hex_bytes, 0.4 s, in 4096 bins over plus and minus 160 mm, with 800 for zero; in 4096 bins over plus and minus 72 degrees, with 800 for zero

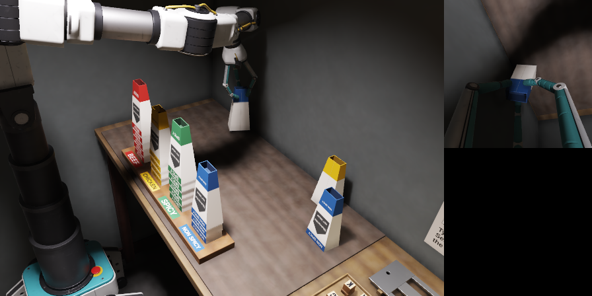R 93 644 1266, 21 97 14, -91 15 39, 33, tips 0 -22 199, 18 9 199, -22 13 200. Base. Camera 1616, 2 58 82, 100 -3 0

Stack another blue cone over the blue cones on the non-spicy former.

B2D6E64E07A77C868AE62800800800800800800800800800800800800
